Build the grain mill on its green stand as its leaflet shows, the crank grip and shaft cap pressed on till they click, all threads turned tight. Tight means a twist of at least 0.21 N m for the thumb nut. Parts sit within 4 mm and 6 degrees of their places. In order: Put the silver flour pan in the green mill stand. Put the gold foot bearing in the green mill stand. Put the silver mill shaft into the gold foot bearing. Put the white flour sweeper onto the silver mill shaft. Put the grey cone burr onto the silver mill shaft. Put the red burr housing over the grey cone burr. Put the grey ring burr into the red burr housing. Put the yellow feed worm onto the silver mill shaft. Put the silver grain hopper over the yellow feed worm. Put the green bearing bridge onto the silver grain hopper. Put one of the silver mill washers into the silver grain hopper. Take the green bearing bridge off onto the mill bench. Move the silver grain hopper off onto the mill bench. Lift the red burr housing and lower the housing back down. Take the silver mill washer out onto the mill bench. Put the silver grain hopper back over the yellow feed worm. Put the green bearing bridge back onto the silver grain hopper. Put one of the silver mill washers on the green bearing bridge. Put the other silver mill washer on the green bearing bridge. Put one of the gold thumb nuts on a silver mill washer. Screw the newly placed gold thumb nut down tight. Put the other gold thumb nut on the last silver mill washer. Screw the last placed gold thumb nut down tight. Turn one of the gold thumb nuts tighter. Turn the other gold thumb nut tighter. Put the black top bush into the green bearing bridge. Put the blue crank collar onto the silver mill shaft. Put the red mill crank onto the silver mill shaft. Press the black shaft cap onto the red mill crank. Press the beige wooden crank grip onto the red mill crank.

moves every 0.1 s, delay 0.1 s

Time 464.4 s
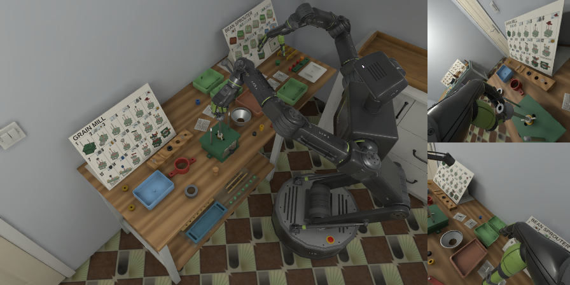C554 R564741557491597476407500537096t515488623i521606624m504606625r487607622l472604602e649734592 L503759478498599487579509561014t515469624i524440625m506440625r490457556l478458551e564722433

L502506497509501507500t501485496i499506498m500507497e493497475
L502508495512502509500t500487496e491498468
L503509495513502510500t500488496m499507497e492501467
L503510496513501510500i499506498m499506497
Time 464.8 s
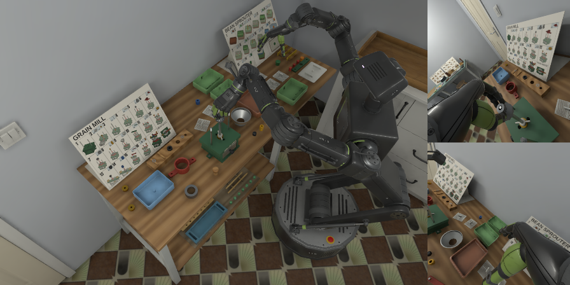C554 R564741556491597476407500537096t515488623i521606624m504606625r487607622l472604602e649734592 L503762477487599500579510561014t515469624i524440625m506440625r490457556l478458551e562721424

L503512496514501510500t501489497
L502511497514502510500i499505498
L502511496513502510500t501490498
L502512496512501509500t501489497m500505498
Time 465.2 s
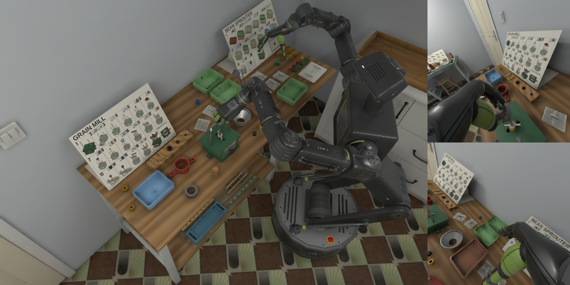C554 R564741557491597476407500537096t515488623i521606624m504606625r487607622l472604602e649734592 L503767477472594521579510561015t515469624i524440625m505440625r490457556l478458551e559724410

L502515497511501508500t501490498i499504499m501504499
L502519498507501505500t501492498i499503499m501503499
L501523498503501502500r500500501l501500501e497511496
L501525499e497510500
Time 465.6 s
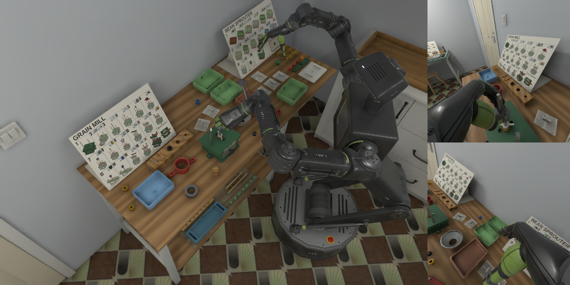C554 R564741556491597476407500537096t515488623i521606624m504606625r487607622l472604602e649734592 L503775477464587533579509561015t515469625i524439625m506440625r490457556l478458551e557729402

R501499499 L501525498t501491498i499504499e497512501
L501524499i499505499m499504499e497513502
L500520498t501490497m499505498r500499499e498510501
L501514499l500500499
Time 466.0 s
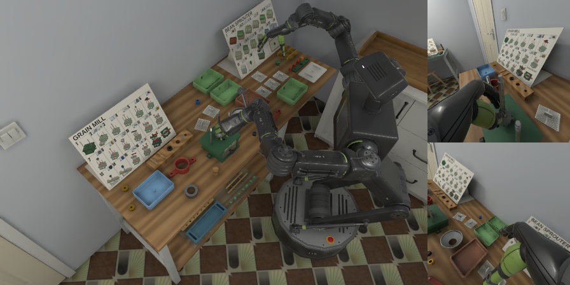C554 R564741557491597476407500537096t515488623i521606624m504606625r487607622l472604602e649734592 L503786477464587533579510560007t515464624i524442625m506442624r490457557l478458552e556734402

L501511499t500494498i499504499m500502500
L500510499500500499500
hold
hold
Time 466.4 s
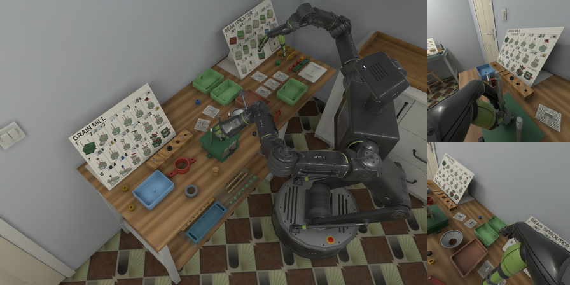C554 R564741556491597476407500537096t515488623i521606624m504606625r487607622l472604602e649734592 L503787477463586534579510561006t516464623i523442625m506443623r490457556l478458551e556736402

L500508500
L500506500
L500504500
L500502500
L500500500
L501499500
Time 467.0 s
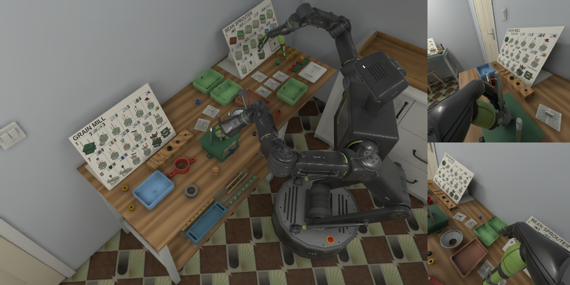C554 R564741557491597476407500537096t515488623i521606624m504606625r487607622l472604602e649734592 L503787477463587534579510561006t516464623i523442625m506443623r490457556l478458551e556735402

L501499500
Lt499493498
hold
hold
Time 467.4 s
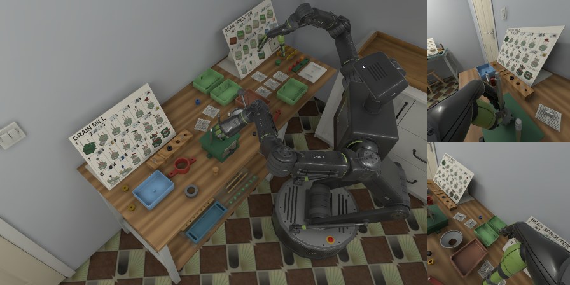C554 R564741557491597476407500537096t515488623i521606624m504606625r487607622l472604602e649734592 L503786477464587533579510561007t516464623i523442625m506443624r490457556l478458551e556735402

Lt499496499i500502499m500501501l501500501
Lr500501501l501501502
Lt500496499
Lt500498500i500501500l500500501
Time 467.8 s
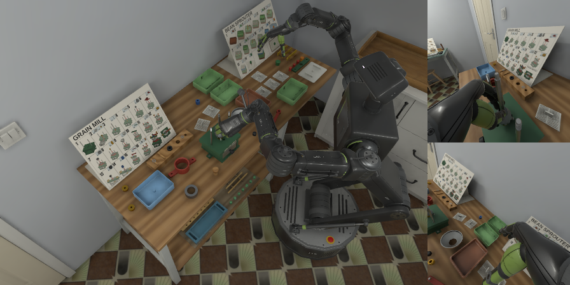C554 R564741557491597476407500537096t515488623i521606624m504606625r487607622l472604602e649734592 L503786477464587533579510561007t514464624i524442625m506443624r490457557l478459552e556735402

Lt501500500i499500500m500500499r500499499l500499499
Lt500502500i500498500m500497500
Lt500504500i500496500m500495500
Lt500511500i500488500m500487501r500501502l500501501
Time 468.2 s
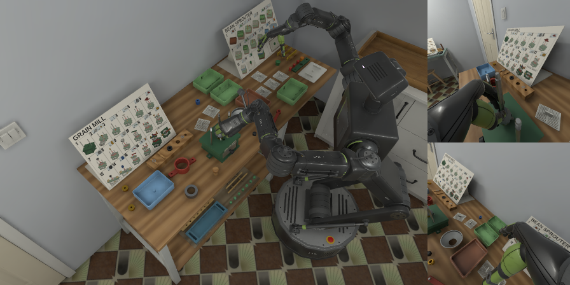C554 R564741557491597476407500537096t515488623i521606624m504606625r487607622l472604602e649734592 L503786477464587533579509561010t515466624i523441625m506442624r490457556l478458551e556735402

Lr500503504l501503503
Lr500501503l500501503
Lr500503504l501501505
Lr500502504
